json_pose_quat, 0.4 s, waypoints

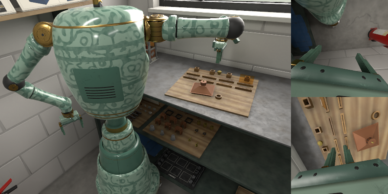R 289 -617 1016, 0 0 -100, -86 51 0, 25. L 131 324 646, 1 1 -100, -56 83 0, 110. Base. Camera -834 -211 1497, 84 4 -54, 1 -100 -6
{"right": {"position": [0.289, -0.617, 1.016], "rotation": [0.001, 0.497, -0.868, -0.001], "gripper": 0.025}, "left": {"position": [0.131, 0.324, 0.646], "rotation": [0.004, -0.291, 0.957, 0.003], "gripper": 0.110}, "base": [0.000, 0.000, 0.000]}

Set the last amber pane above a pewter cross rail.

{"right": {"position": [0.227, -0.765, 0.991], "rotation": [0.006, 0.493, -0.870, -0.002]}}
